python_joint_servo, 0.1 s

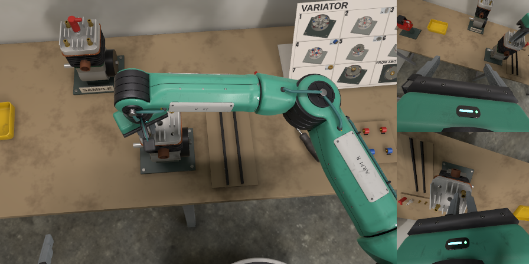R joints 99 10 -85 70 -84 100 -114, 663 9 250, 0 0 -100, 9 100 0, 17. L joints 50 58 -6 124 -105 95 20, 546 352 363, 72 -29 -64, -38 -93 -1, 110. Torso joints 559. Base. Camera 305 87 1113, 31 -20 -93, -55 -83 -1
right.servo_j([1.732, 0.176, -1.477, 1.214, -1.463, 1.737, -1.995])
right.gripper.move(0.017)
left.servo_j([0.865, 1.020, -0.099, 2.171, -1.834, 1.650, 0.349])
left.gripper.move(0.110)
torso.move(0.559)
base.move(0.000, 0.000, 0.000)

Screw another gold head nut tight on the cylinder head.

right.servo_j([1.722, 0.171, -1.461, 1.210, -1.476, 1.748, -2.505])
